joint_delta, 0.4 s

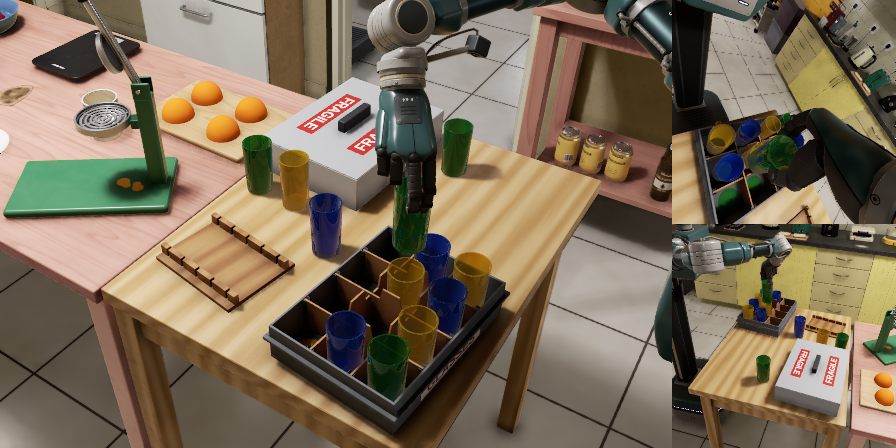R joints 111 38 -106 99 141 -72 -73, 442 -26 229, 0 -1 -100, -55 84 0, 46, tips 15 15 124, 24 76 125, 6 76 125, -10 42 56, -22 41 51. Torso joints 632. Camera 130 726 832, 39 -67 -63, -87 -50 0

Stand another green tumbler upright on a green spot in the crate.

R474375513442502544526485t501514498i499493499m500493498r500500500l500500500
